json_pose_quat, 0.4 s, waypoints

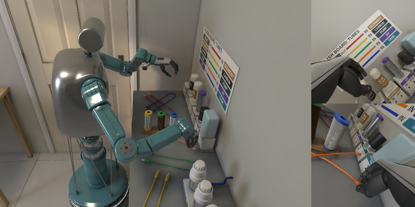R 513 -403 62, 1 -3 -100, 88 47 0, 8, tips 16 35 124, 22 58 125, 6 58 126. L 549 -3 282, 52 -20 -83, -77 30 -56, 27, tips 15 -25 125, 21 -67 125, 4 -68 125. Base. Camera 46 -1133 928, 27 77 -58, 95 -31 3
{"right": {"position": [0.513, -0.403, 0.062], "rotation": [0.013, 0.516, 0.856, -0.009], "gripper": 0.008, "thumb": [0.016, 0.035, 0.124], "index": [0.022, 0.058, 0.125], "middle": [0.006, 0.058, 0.126]}, "left": {"position": [0.549, -0.003, 0.282], "rotation": [0.166, -0.538, 0.790, -0.242], "gripper": 0.027, "thumb": [0.015, -0.025, 0.125], "index": [0.021, -0.067, 0.125], "middle": [0.004, -0.068, 0.125]}, "base": [0.000, 0.000, 0.000]}

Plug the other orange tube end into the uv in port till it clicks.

{"right": {"position": [0.495, -0.329, 0.195], "rotation": [0.011, 0.345, 0.939, -0.004], "gripper": 0.000, "thumb": [0.020, 0.072, 0.104], "index": [0.019, 0.034, 0.113], "middle": [0.005, 0.043, 0.118]}, "left": {"position": [0.550, -0.003, 0.282], "index": [0.021, -0.068, 0.125], "middle": [0.004, -0.067, 0.125]}}
